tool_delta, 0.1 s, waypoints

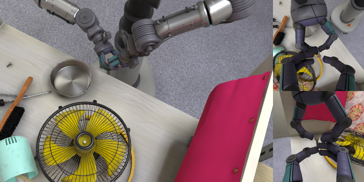R 54 739 433, 55 18 -82, -78 -22 -58, 0, tips 0 -6 84, 8 4 85, -8 5 85. L 58 725 433, -29 96 3, 91 27 32, 14, tips 0 13 84, 8 -13 85, -8 -12 85. Camera 913, 14 89 44, 99 -15 0

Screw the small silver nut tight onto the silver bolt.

R501499499500500501500t500512489i500493497m500487488 L501502499501500426501t500500499i500500500m500499500
